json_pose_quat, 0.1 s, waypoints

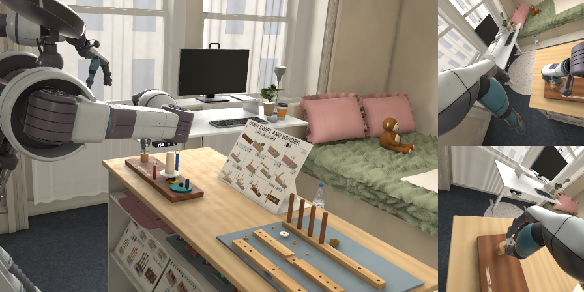R 637 490 117, 0 -1 -100, 60 80 -1, 21, tips 20 38 154, 34 79 155, 9 81 155. L 454 576 382, 0 0 -100, -82 -57 0, 119, tips 21 14 152, 30 -130 154, 6 -130 154. Base. Camera -233 -1396 755, 54 79 -29, 84 -54 7
{"right": {"position": [0.637, 0.490, 0.117], "rotation": [0.001, 0.318, 0.948, -0.005], "gripper": 0.021, "thumb": [0.020, 0.038, 0.154], "index": [0.034, 0.079, 0.155], "middle": [0.009, 0.081, 0.155]}, "left": {"position": [0.454, 0.576, 0.382], "rotation": [0.001, 0.886, -0.465, 0.000], "gripper": 0.119, "thumb": [0.021, 0.014, 0.152], "index": [0.030, -0.130, 0.154], "middle": [0.006, -0.130, 0.154]}, "base": [0.000, 0.000, 0.000]}

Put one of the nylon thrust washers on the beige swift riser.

{"right": {"position": [0.637, 0.490, 0.112], "gripper": 0.006, "thumb": [0.021, 0.047, 0.153], "index": [0.033, 0.076, 0.154], "middle": [0.009, 0.079, 0.154]}, "left": {"rotation": [0.001, 0.886, -0.464, -0.001]}, "base": [0.000, 0.000, -0.001]}
